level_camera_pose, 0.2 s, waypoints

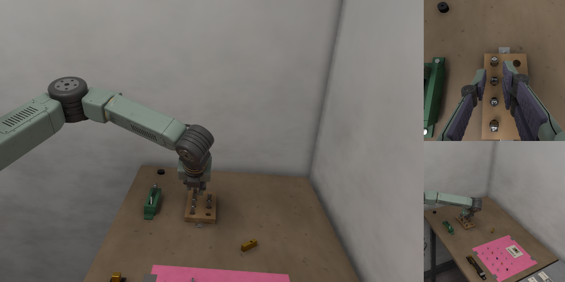R -15 487 897, 1 78 63, 100 0 -3, 24. Base. Camera 1355, 3 36 93, 100 -7 0
R496622474501578563600500497024 B500500500

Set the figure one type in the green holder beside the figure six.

R496626474502577564600500498024
